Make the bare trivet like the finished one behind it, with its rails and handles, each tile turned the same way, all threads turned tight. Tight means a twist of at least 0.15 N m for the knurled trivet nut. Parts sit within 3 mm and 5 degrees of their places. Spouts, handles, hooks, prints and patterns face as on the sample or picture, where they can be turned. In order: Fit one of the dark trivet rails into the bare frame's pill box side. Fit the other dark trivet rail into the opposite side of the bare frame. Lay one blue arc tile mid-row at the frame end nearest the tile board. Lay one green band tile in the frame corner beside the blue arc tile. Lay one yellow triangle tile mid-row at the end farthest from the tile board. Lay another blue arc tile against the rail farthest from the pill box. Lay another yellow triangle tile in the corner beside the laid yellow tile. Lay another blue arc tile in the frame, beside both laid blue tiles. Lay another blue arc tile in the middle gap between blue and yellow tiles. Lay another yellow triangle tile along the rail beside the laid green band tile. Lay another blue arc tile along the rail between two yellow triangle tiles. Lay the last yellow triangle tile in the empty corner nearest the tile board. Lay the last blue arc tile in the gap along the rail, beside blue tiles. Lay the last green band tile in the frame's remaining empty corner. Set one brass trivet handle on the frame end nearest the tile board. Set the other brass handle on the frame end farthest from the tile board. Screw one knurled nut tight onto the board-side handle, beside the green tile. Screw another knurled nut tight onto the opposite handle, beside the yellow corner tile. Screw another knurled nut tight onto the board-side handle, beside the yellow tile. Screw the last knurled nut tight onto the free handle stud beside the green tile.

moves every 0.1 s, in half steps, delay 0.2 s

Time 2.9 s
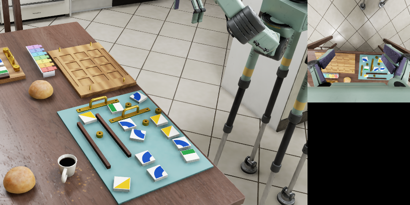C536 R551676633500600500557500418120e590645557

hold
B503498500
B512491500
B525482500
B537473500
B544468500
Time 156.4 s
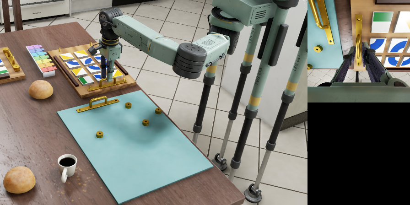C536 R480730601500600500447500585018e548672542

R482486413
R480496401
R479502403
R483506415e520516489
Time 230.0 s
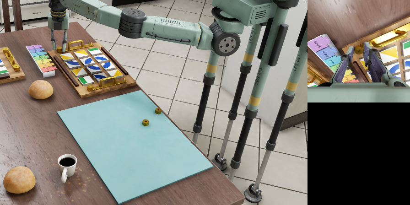C536 R422739660500600500596500528027e499681613

R500500500500388500500
R500500500500390500500
R500500500500392500500
R500500500500392500500
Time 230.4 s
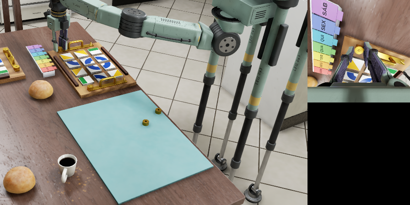C536 R422739660500600500539500592027e500680613

R502500501500390500500
R502500501500390500500
R500500500500390500500
R500500500500390500500
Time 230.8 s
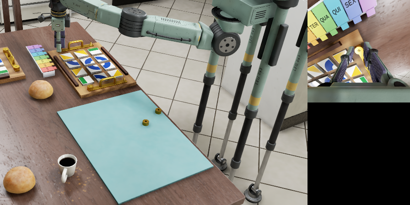C536 R422739660500600500472500596027e500679613

R500500500500388500500
R500500500500390500500
R500498500500388500500
R502498501500388500500
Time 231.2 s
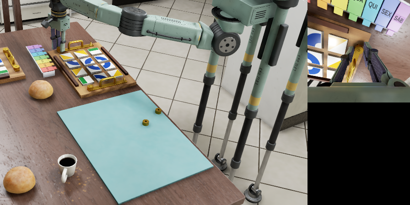C536 R422739660500600500413500549027e500678613

R502500501500394500500
R500502500500406500500
R500502500500428500492
R499500502500484500500
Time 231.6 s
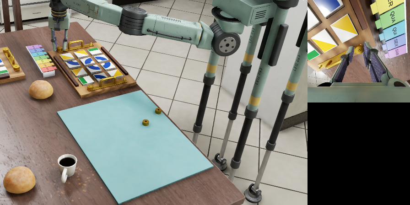C536 R423739660500600500403500475027e500677613

R500498500500538500500
R500500500500580500500
R500500500500602500500
R500500500500610500495
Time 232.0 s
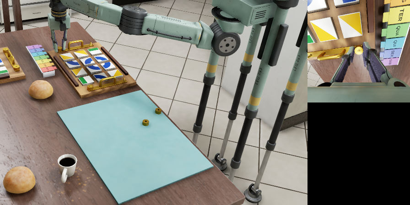C536 R422739660500600500404500473023e500678613

R500500500500610500500
R500500500500608500500
R500500500500608500500
R500500500500612500500
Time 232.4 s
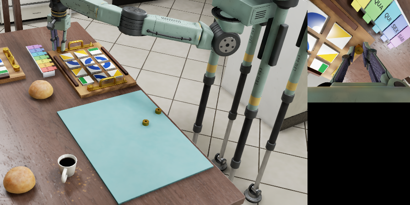C536 R422739660500600500417500556022e500679613

R500500500500612500500
R500500500500608500500
R500500500498610499500
R500500500498610499500
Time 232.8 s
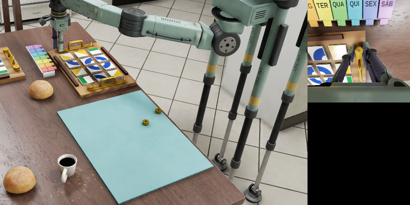C536 R422739660500600500480500598022e500680613

R500500500500610500500
R500500500500612500500
R500500500500610500500
R500500500500610500500
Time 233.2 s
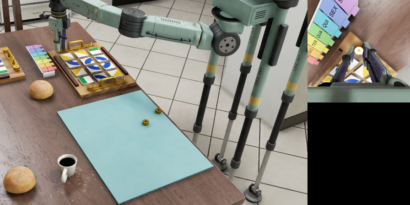C536 R422739660500600500547500588022e500680613

R500500500500610500500
R500500500500610500500
R500500500500612500500
R500500500500612500500
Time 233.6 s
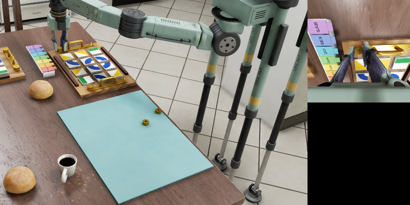C536 R422739660500600500595500530022e499681613

R500500500500610500500
R500500500500610500500
R500500500500612500500
R500500500500612500500
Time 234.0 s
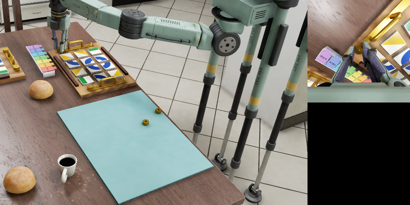C536 R422739660500600500589500455022e499681613

R500500500500608500500
R500500500500610500500
R500500500500606500500
R500500500500594500500
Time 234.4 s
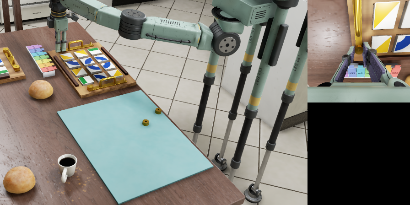C536 R422739660500600500531500405022e499682613

R500500500500578500500
R500500500500546500500
hold
hold
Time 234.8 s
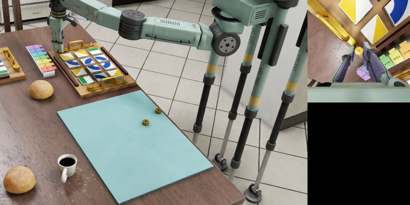C536 R422739660501600500470500405022e499682613

hold
R500500500500472500510
R500500500500440500505
R500500500500414500500
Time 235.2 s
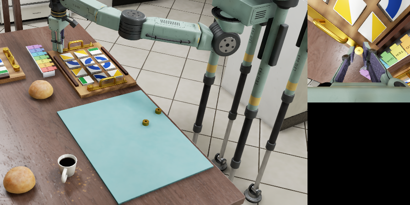C536 R422739660501600500474500403023e499682613

R499500502499398502500
R500500500499390502500
R500500500500388500500
R499500497500386500500
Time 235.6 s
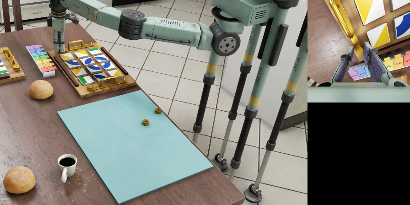C536 R422739660500600500539500408027e499682613

R498498499500386500500
R500498500500388500500
R500500500500388500500
R500500500500390500500
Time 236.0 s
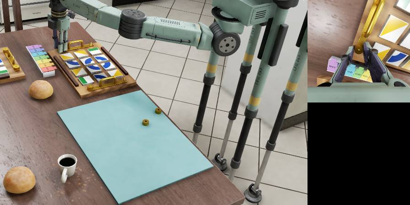C536 R422739660500600500590500456027e499681614

R500500500500390500500
R500500500500386500500
R500500500500388500500
R500500500500390500500
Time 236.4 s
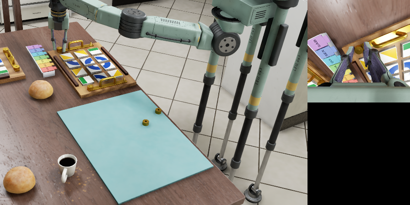C536 R422739660501600500591500542027e499681614

R501500498500390500500
R501500498499388502500
R501500498499386502500
R500500500500388500500
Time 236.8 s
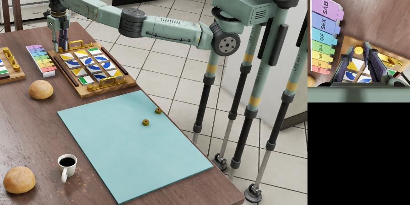C536 R422739660500600500534500594027e500680613

R500500500500390500500
R502500501500388500500
R502500501500390500500
R500500500500402500500
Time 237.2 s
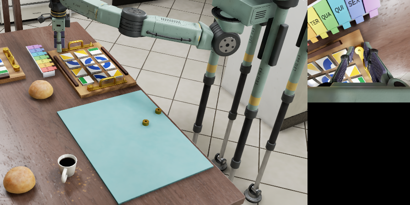C536 R422739660500600500466500594027e500679613

R500500500500426500489
R500500500500484500500
R500500500500540500500
R500500500500584500500
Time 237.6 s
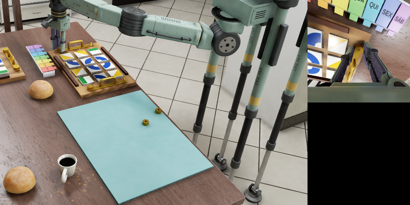C536 R423739660500600500419500558026e500679613

R500500500500604500500
R500500500500614500500
R500500500500614500500
R500500500500612500490
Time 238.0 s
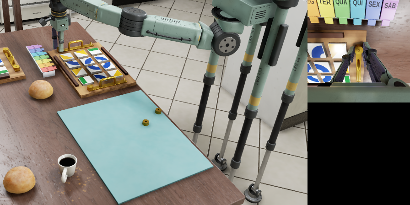C536 R422739660500600500475500597022e500679613

R498500499500610500500
R500500500500614500500
R500500500500612500500
R500500500500612500500
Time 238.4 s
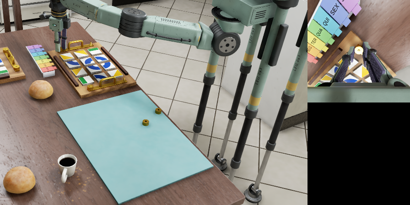C536 R422739660500600500543500590022e500680613

R499500502500614500500
R499500502500612500500
R499500502500616500500
R500500500500612500500
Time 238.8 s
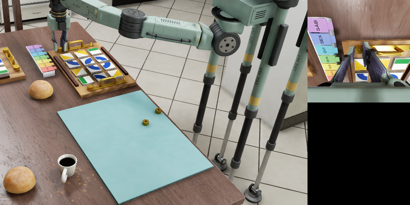C536 R422739660500600500598500522022e499681613

R500500500500614500500
R500500500500612500500
R501500503500612500500
R501500503500596500500
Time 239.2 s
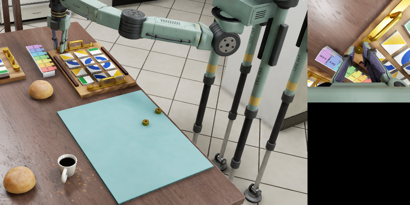C536 R422739660500600500583500445022e499681613

R502500501500580500500
R500500500500564500500
R500500500500548500500
R500500500500528500500
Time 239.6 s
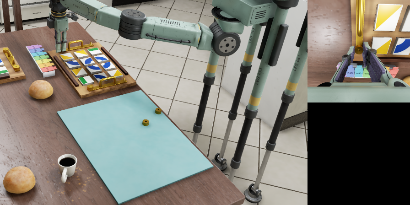C536 R422739660500600500540500408022e499682613

R498500499500516500500
R500500500500510500500
R500500500500508500500
R500500500500508500500
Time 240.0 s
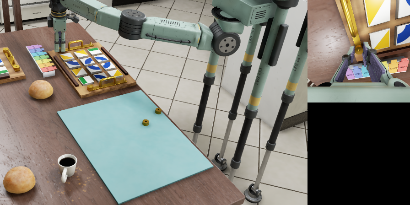C536 R422739660500600500527500404022e499682613

R500500500500508500500
hold
hold
R500500500500502500510
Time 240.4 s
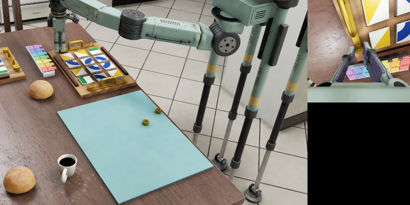C536 R422739660500600500523500403022e499682613

R500500500500502500506
hold
hold
R500500500500496500500
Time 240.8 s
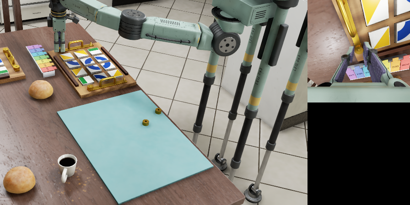C536 R422739660500600500522500403028e499682613

R500500500500472500500
R500500500500446500500
R500500500500420500500
R500500500500404500500
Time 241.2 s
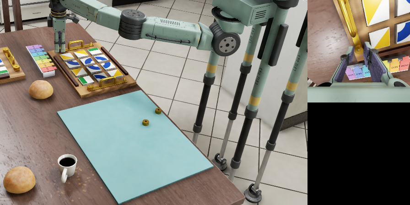C536 R422739660500600500540500408028e499682613

R500500500500394500500
R500498500500394500500
R500498500500394500500
R500500500500396500500
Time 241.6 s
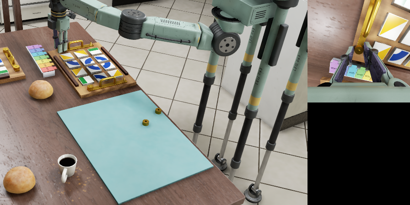C536 R422739660500600500590500457028e499681613

R500500500500408500500
R498498499500426500500
R498488499500458500500
R501474498500484500500
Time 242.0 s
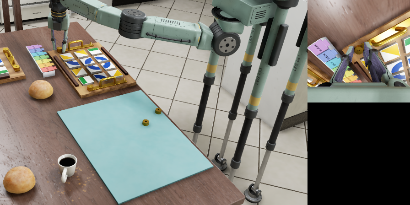C536 R422739660500600500599500515028e499681613

R510450491500494500500
R520438478500490500500
R534448460500480500500
R548470442500470500506
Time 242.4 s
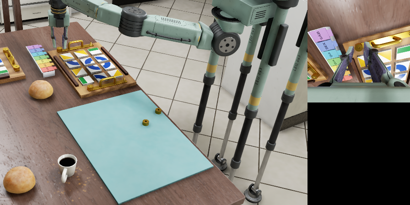C536 R423732659500600500596500529028e500676610

R559490431500464500500
R563498424501460498500e535494389
R566500423501458498500
R563502424501460498500
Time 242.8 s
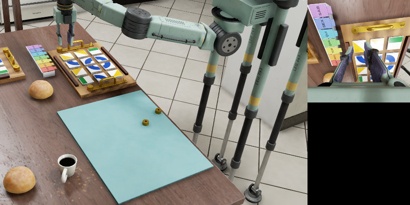C536 R434726647499600500587501549034e506672589

R563502424501460498500
R563500424501458498500
R563500426499458497500
R566502423499458497500
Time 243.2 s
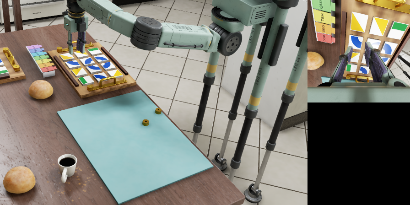C536 R447726632499600500569501572034e517670570

R566502423501458498500
R563500424501460498500
R563498426501460498500
R563500426501460498500
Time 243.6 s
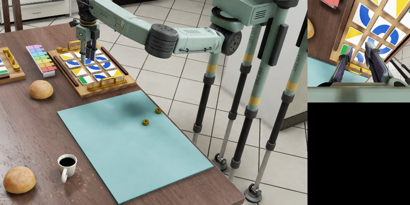C536 R460727617499600500545500589034e530668556

R563502424501458498500
R563500424501458498500
R563500426499460497500
R563500426499460497500
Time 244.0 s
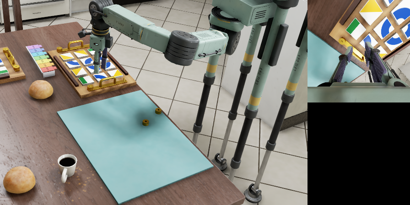C536 R474727602499600500517500598034e547666544

R563500424500460500500e588498465
R563500426500460500500
R563500426501460498500
R563500426499460497500
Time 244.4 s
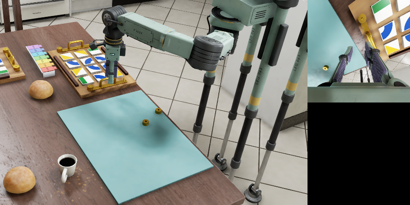C536 R489727585499600500485500599034e566665537

R562500428499460497500
R563500426500460500500
R563500426500460500500
R563500426500460500500
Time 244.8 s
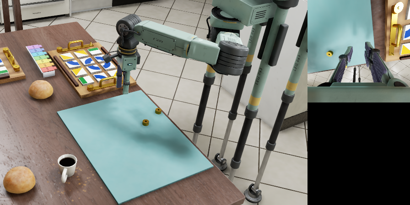C536 R500727572500600500460500592034e585663534

R559502429499462497500
R558508433499464497500
R549526444499472497500
R536546459500480500500e543526500
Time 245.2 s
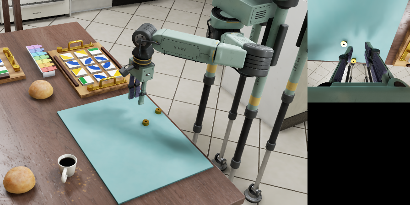C536 R513727557500600500437500577034e603663535

R517548479500490500500e521528496
R506540492
R501522498
R500510500
